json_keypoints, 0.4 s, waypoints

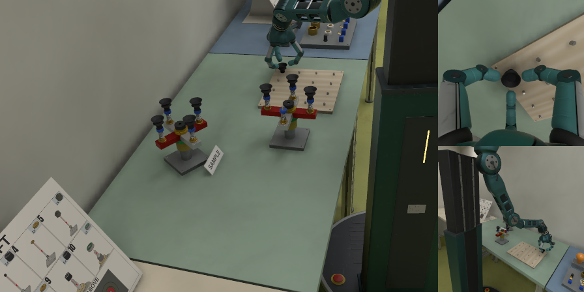R 382 359 40, 0 0 -100, -95 -30 0, 42, tips 0 -29 137, 25 15 137, -26 15 137. Base. Camera -1213 316 877, 79 15 -59, 10 -99 -12
{"arm": {"points": [382.7, 358.8, 160.3, 411.9, 368.5, 40.2, 352.6, 349.9, 40.4], "thumb": [0.0, -29.2, 136.7], "index": [25.3, 14.6, 136.5], "middle": [-25.6, 14.8, 136.8]}, "base": [0.0, 0.0, 0.000]}

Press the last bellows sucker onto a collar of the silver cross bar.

{"arm": {"points": [382.5, 358.6, 140.7, 404.9, 366.3, 20.7, 359.3, 352.0, 20.7], "thumb": [0.0, -22.6, 136.7], "index": [19.0, 10.3, 136.5], "middle": [-18.1, 10.3, 136.8]}, "base": [0.0, -0.1, 0.000]}
